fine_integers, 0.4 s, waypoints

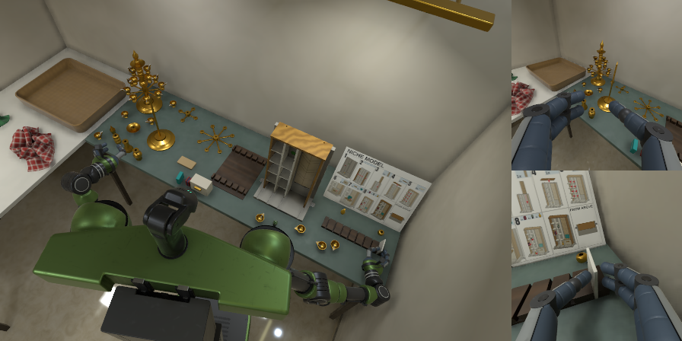R 401 -786 846, 82 -50 -28, -54 -84 -5, 13, tips 0 -16 145, 12 14 147, -12 14 147. L 501 434 1222, 91 25 -35, 26 -97 -1, 34, tips 0 26 145, 12 -25 147, -12 -25 146. Base. Camera -217 -183 2276, 56 2 -83, 14 -99 6
40137,-78611,84615,21947,-6866,16756,1271,0,-1580,14514,1151,1388,14671,-1152,1414,14657,50148,43440,122173,-24349,-3195,-16977,3367,0,2562,14516,1152,-2510,14678,-1151,-2520,14648,0,0,0

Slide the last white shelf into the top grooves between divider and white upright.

40355,-78692,84600,21957,-6872,16731,1306,0,-1496,14508,1151,1422,14683,-1152,1425,14653,50091,43447,122188,-24426,-3042,-16883,3359,0,2570,14512,1151,-2521,14672,-1151,-2531,14642,28,33,2
